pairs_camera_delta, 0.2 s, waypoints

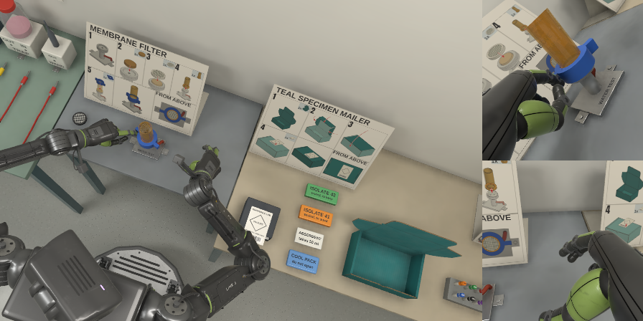R -146 -5 1355, -47 -8 88, 70 -63 32, 80, tips 15 -1 124, 24 95 126, 6 94 125, -10 40 66, -21 39 60. L -422 -71 1452, 20 13 97, -84 53 11, 0, tips 33 -78 94, 28 -108 122, 6 -40 64, -10 -37 59, -22 -37 55. Base. Camera 1453, 13 -32 -94

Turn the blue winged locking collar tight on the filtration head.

R: position x=+1 y=-1 z=+1 grip=-1 thumb thumb_x=+0 thumb_y=+0 thumb_z=+0 index index_x=+0 index_y=+0 index_z=+0 middle middle_x=+0 middle_y=+0 middle_z=+0 ring ring_x=+0 ring_y=+0 ring_z=+0 little little_x=+0 little_y=+0 little_z=+0 | L: position x=-7 y=+2 z=-19 rotation rx=+0.0 ry=-0.3 rz=-0.7 thumb thumb_x=+0 thumb_y=+0 thumb_z=+0 index index_x=-4 index_y=-11 index_z=-4 middle middle_x=+0 middle_y=+0 middle_z=+0 ring ring_x=+0 ring_y=+0 ring_z=+1 little little_x=+0 little_y=+0 little_z=+0 | base forward=+0 left=+0 turn_left=+0.0
